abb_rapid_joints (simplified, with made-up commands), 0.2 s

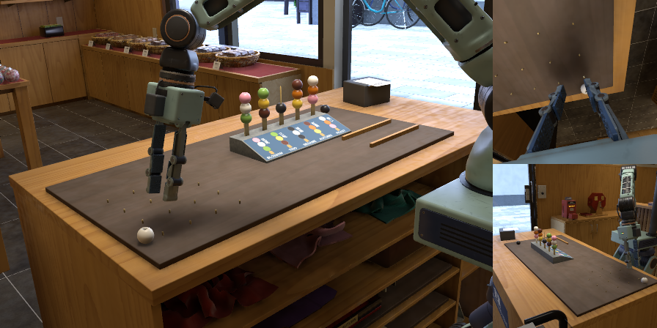R joints -34 36 10 84 8 50 124, 444 445 97, -1 27 -96, -100 -7 -1, 41. Torso joints 300. Base. Camera -357 881 468, 73 -58 -35, -63 -77 -5
MoveAbsJ [-34.3,35.6,10.4,84.4,8.0,50.5,123.9], v10, fine, tool0;
g_MoveTo 41.2;
Set_torso [300.1];
Set_base [0.0,0.0,0.0];

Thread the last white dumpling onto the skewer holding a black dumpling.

MoveAbsJ [-37.4,37.6,11.0,84.2,9.4,46.1,126.7], v300, fine, tool0;
Set_base [0.0,0.2,0.0];
